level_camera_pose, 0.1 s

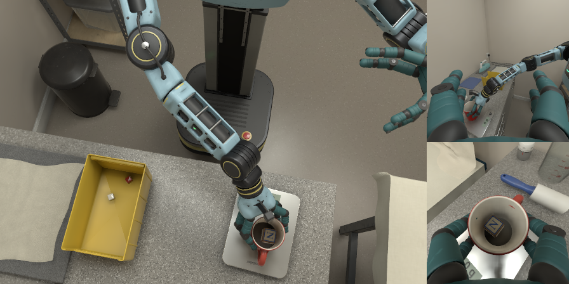R 124 967 76, 31 71 -63, -89 -1 -45, 68, tips 19 -41 131, 19 43 131, -19 42 131, -19 -40 131. L 294 625 294, -98 7 -19, -18 5 98, 112, tips 19 66 131, 19 -66 131, -19 -66 131, -19 66 131. Camera 1057, 0 95 30, 100 0 0
R531742269531571437411499455068t500500500i500500500m500500500r500500500 L573656323402507481482505598112t500500500i500500500m500500500r500500500

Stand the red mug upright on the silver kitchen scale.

R531743269531571437411499455053t500522496i501468494m501467493r501532493 L573656324402507481482505598112
